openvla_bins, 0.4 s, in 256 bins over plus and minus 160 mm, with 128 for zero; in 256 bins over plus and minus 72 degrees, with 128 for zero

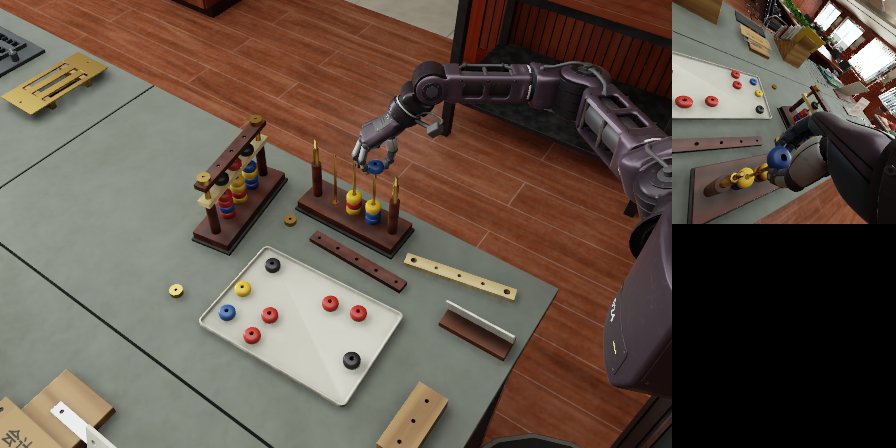R 80 -116 1247, 1 67 75, -99 13 -10, 26, tips 12 20 104, 20 58 105, 5 60 105, -9 35 48, -18 35 44. Base. Camera 1061, -1 -66 -75

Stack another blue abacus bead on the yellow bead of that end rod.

128 125 130 128 128 128 37 127 123 129 129 130 129 128 130 129 128 128 128 128 128 127 128 128 128
